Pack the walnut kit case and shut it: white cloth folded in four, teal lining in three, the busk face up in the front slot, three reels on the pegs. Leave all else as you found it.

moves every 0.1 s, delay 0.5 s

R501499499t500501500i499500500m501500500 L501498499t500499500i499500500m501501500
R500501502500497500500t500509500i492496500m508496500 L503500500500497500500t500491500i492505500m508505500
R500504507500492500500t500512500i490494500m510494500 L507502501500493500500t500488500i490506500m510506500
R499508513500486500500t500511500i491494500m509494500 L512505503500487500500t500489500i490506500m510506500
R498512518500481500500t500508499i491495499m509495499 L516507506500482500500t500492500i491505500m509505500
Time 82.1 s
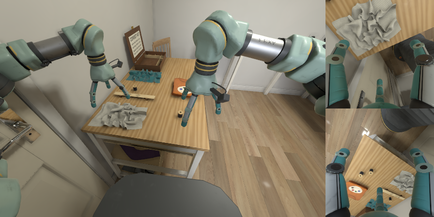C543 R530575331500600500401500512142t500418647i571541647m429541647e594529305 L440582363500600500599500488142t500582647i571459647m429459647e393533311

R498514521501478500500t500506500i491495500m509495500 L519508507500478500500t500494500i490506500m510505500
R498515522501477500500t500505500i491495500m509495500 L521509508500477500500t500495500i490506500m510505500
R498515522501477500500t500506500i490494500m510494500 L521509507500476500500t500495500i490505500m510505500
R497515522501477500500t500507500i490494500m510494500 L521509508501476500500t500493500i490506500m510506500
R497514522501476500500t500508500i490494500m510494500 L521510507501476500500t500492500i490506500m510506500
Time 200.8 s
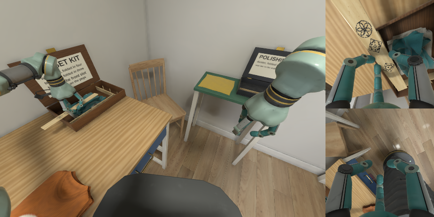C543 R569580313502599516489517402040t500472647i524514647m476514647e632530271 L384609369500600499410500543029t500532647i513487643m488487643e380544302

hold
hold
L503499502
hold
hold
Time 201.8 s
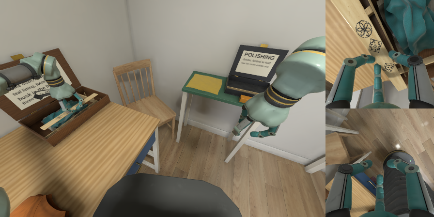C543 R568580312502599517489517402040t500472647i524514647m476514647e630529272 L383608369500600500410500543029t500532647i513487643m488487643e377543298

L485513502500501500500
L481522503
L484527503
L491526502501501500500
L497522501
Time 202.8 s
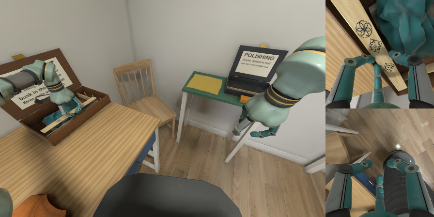C543 R568580313502599517489517402040t500472647i524514647m476514647e630529272 L377618371500600500410500544029t500532647i513487643m488487643e379549301

hold
Lt500481494i495508497m504509497
Lt500501499i504498499m496498499
Lt500508500i504498499
Li504499499
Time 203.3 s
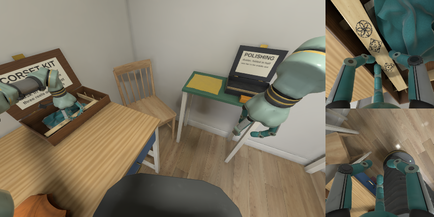C543 R568580313502598517489517402040t500472647i524514647m476514647e630529272 L376624371500600500410500544029t500532647i513487643m489487643e379552301

Lt500508499i504499499m496498499
Lt500507500i504497500
Lt500502500i505496501m497496499
Li506493503m497495500
hold
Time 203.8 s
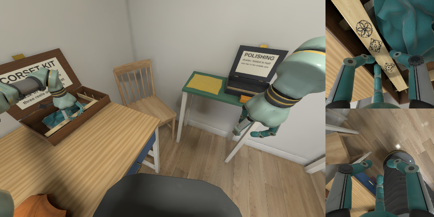C543 R568580313502599517489517402040t500472647i524514647m476514647e630529272 L376624371500600500410500544036t500538647i515487642m486487641e379552301

hold
hold
L503497498t500494500i503503504m491501507
L503496498
L504495498t500494499m493501505
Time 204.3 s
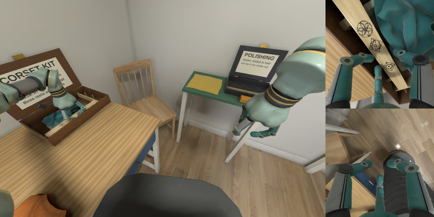C543 R568580313502599517489517402040t500472647i524514647m476514647e630529272 L376624371500600500410500544043t500543647i519485642m484485640e379552301

Lt500494499i497503500m501502501
Lt500494500i495503500m503502501
Lt500495500i495503500m503501501
L501498498t500501500i495503500m504502500
Li495504500m505503500
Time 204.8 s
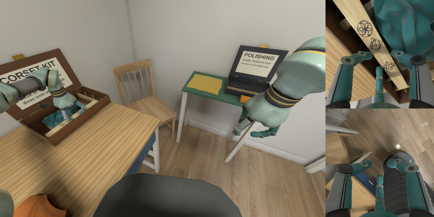C543 R568580313502599517489517402040t500472647i524514647m476514647e630529272 L377623371500600500410500544046t500537647i524486647m475486646e378551301

Li495504500m505503500
Li495504499m505502500
Li499501499m505503500
Lm505503500
Lm505504499
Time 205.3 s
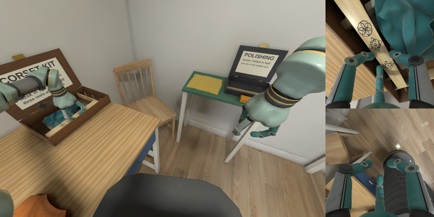C543 R568580313502598517489517402040t500472647i524514647m476514647e630529272 L377623371500600500410500544036t500534647i518489647m480488647e378551301

Lm506504499
Lm506505499
Li500501500m504504499
Lt500494499i493504497m507506496
Li493505497m507506495
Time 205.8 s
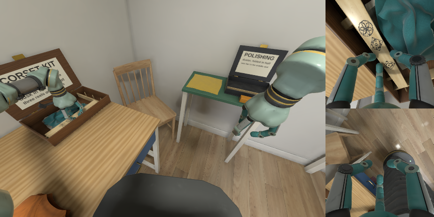C543 R568580313502599517489517402040t500472647i524514647m476514647e630529272 L377623371500600500410500545032t500536647i516490647m486490648e378551301

Lt500493498i493505496m507506495
Lt500493498i495504497
Lt500495499i496503499m504504498
Lt500493498i496503498m505505497
Li495504498m505506497
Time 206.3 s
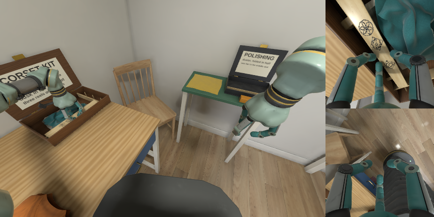C543 R568580313502599517489517402040t500472647i524514647m476514647e630529272 L377623371500600500410500545026t500535647i513491646m490491647e378551301

Lt500491498i495504497m506506496
Li494505496m507507495
Lt500489497i493505496m508507495
L502499499i492506495m509508494
L503499498t500488495i491506494m509508493
L504499498t500487496m510508493
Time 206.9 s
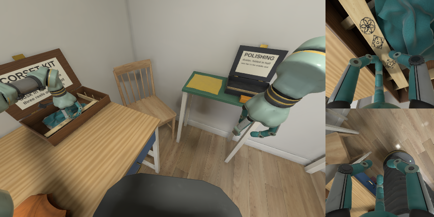C543 R568580313502599517489517402040t500472647i524514647m476514647e630529272 L377623371500600500410500544017t500532646i508494644m495494644e378551301

L504499498i491506494
L504499498
L504499497
L504499497
hold
